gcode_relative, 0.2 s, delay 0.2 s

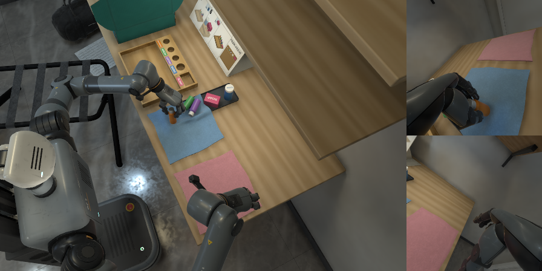R 536 -218 263, 0 0 -100, 100 0 0, 96, tips 17 -13 122, 29 106 123, 6 107 125, -18 107 121. L 487 257 71, -9 -10 -99, -84 55 2, 24, tips 17 -26 123, 25 -65 124, 6 -66 125, -13 -41 61. Base. Camera 352 -384 1207, 17 39 -90, 93 -37 2

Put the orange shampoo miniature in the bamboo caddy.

T2 G91 G1 X0.4 Y0.3 Z6.9 A0.0 B0.0 C0.0 S8.2
T2 M100 (thumb) 0.0 0.9 0.1
